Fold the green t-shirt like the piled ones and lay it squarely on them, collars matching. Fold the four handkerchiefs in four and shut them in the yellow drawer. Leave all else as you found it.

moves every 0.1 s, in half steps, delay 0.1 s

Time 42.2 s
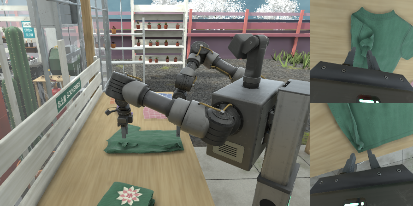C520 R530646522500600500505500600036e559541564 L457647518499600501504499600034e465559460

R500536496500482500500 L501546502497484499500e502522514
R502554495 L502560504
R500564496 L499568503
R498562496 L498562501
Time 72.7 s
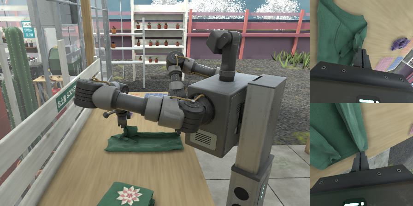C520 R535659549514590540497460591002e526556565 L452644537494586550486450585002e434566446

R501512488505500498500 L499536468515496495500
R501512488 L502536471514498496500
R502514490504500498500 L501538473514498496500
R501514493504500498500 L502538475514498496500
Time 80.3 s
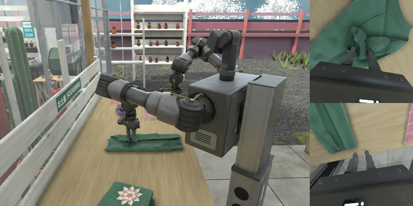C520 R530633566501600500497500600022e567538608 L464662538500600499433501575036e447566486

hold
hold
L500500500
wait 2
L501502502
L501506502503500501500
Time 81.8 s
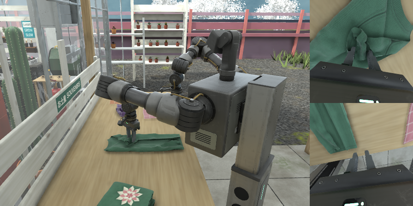C520 R530633566501600500497500600022e567538608 L464664538500600500433499575036e447567486

hold
hold
hold
L500484500
L500466500
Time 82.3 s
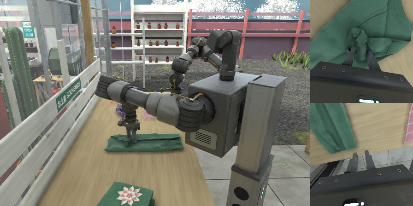C520 R530633566501600500497500600022e567538608 L464664538500600500433499575036e447567486

L500444500499500498500
L501434497499502498500
L500440496500512500500
L502458490498522501500
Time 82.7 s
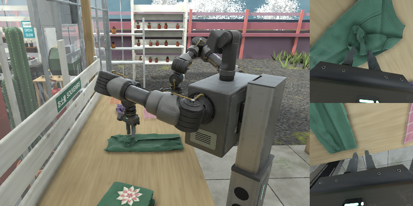C520 R530633566501600500497500600022e567538608 L464653538500600500434500575036e447559483

L504470480498530501500
L507474473500532500500
L509472461500532500500
L512470453499530498500
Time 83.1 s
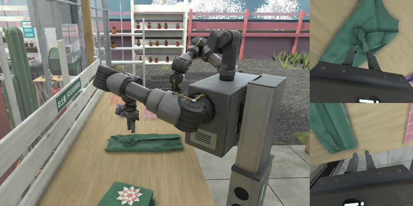C520 R530633566501600500497500600022e567538608 L465646533500600500452500587036e446554479

L514470448499530498500e492466458
L514470443500532500500
L516470438500532500500
L517470435500530500497
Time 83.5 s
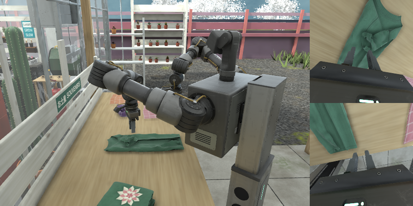C520 R530633566501600500497500600022e568538608 L468640522500600500472500596036e444547469

L514476443499524498497
L509482461499518498500
L504490480
hold
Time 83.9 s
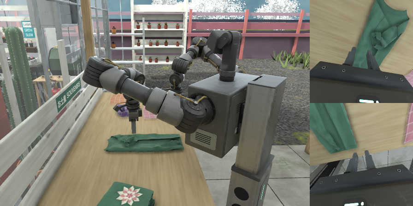C520 R530633566501600500497500600022e568538608 L470635512500600500488500599033e443544462

L502500499498500501500
hold
hold
hold
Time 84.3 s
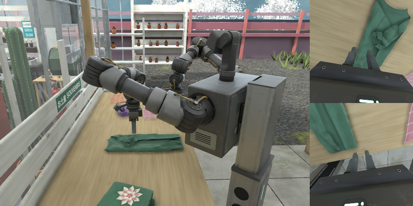C520 R530633566501600500497500600022e568538608 L471635512500600500488500599033e443544462

hold
B500500501
B500500505
B500500510
B500500516
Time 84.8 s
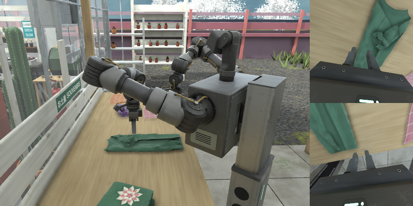C520 R529633566501600500496500600022e566538608 L470635510500600499487501599033e443544460

B500500522
L499500498 B500500528
R499500498 B500500532
B500500537
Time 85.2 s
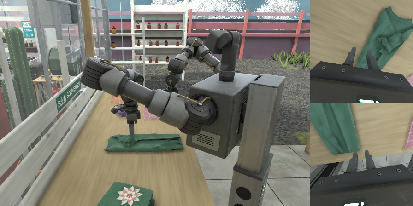C520 R522633561501600500488500599022e555538606 L468635501500600500479500598033e445544449

B500500542
L499500498 B500500546
B500500550
B500500556
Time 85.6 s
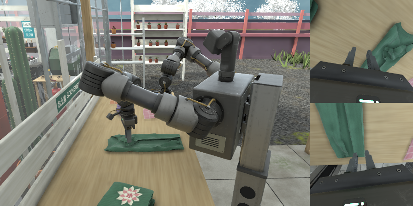C520 R511633552501600500475500597022e538538601 L465635485500600500466500594033e450544430

B500500560
R499500498 B500500564
B500500567
B500500570
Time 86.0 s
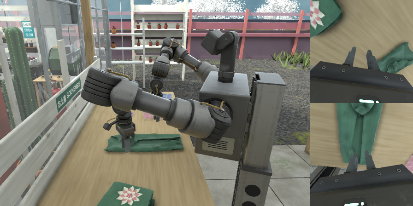C520 R497633536501600500457500590022e515538589 L465635462500600500449500586033e461544405

B500500573
B500500575
B500500579
L501498497 B500500581
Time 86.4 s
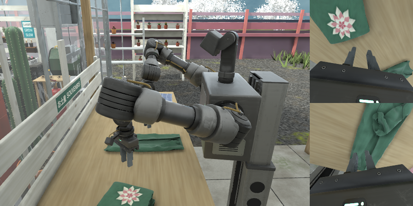C520 R486633515501600500437500578022e491538571 L471635436500600500431500572033e479544379

B500500583
L502500499 B500500584
B500500585
B500500586
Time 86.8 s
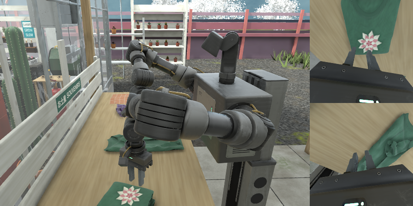C520 R479633489501600501420500560022e469538544 L485635408500600500415500552033e507544356

B500500586
B500500586
B500500587
B500500586
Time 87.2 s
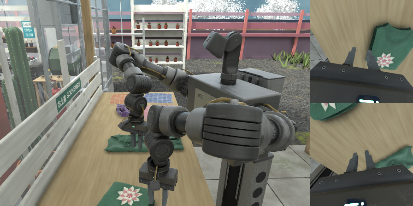C520 R479633462500600501407500537022e455538512 L505635385500600500404500529033e540544340

B500500585
B500500583
B500500581
B500500580
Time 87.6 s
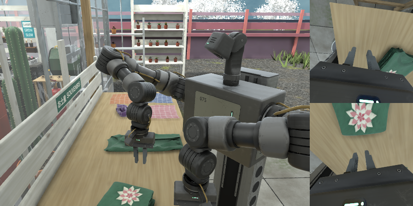C520 R485633435500600501401500512022e450538479 L531635368500600500400500503033e576544334

B500500578
B500500576
B500500571
B500500569
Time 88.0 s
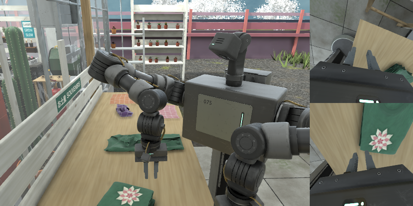C520 R497633414500600501401500490022e453538448 L556635359500600500402500481033e608544335

B500500566
B500500562
B500500558
B500500554
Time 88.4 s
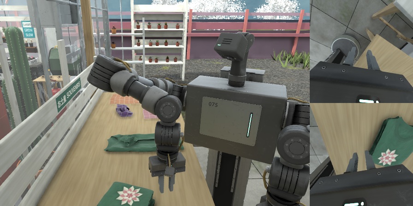C520 R510633399500600501404500471022e460538424 L579635356500600500407500462033e634544343

L498498501 B500500548
B500500544
B500500540
B500500535
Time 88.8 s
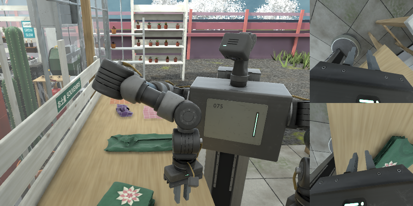C520 R521633390500600501409500458022e468538407 L595635356500600500413500450033e651544351

B500500529
R498500501 L498500501 B500500524
B500500520
B500500514
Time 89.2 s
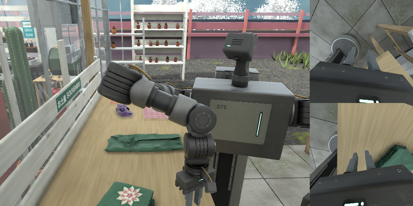C520 R528633385500600501413500451022e474538399 L604635358500600500417500444033e661544356

R498498501 B500500508
L498500501 B499500503
R498500501 B491500500
B477500499
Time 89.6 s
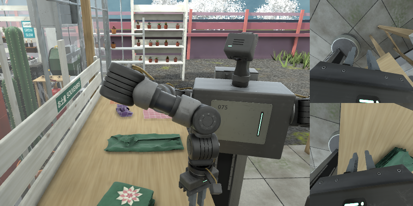C520 R529633385500600501413500450022e475538399 L605636359500600501418501442033e663544359

B463500499
B452500499
B444500499
L501498502 B442500499
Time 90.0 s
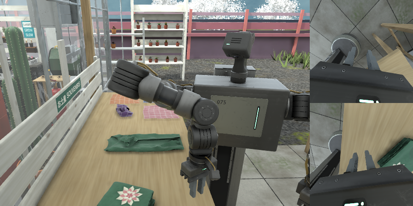C520 R533633405500600501413500450022e479538418 L610635378500600500418500443033e666544378

R500500500 B445500499
B451500500
B461500500
B474500500
